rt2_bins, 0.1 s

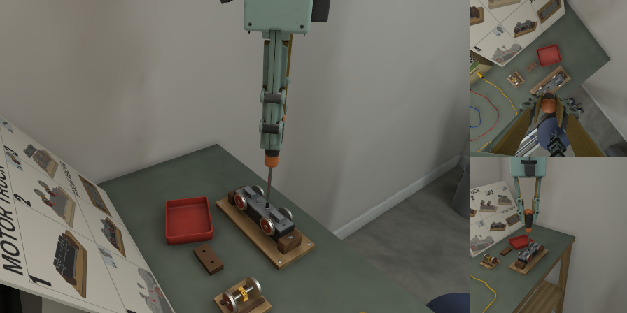R 656 -416 230, -1 -1 -100, -74 -67 2, 31. Camera 976 -64 477, -48 -69 -54, -82 57 0

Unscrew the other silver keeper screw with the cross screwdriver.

0 128 128 129 128 128 113 223
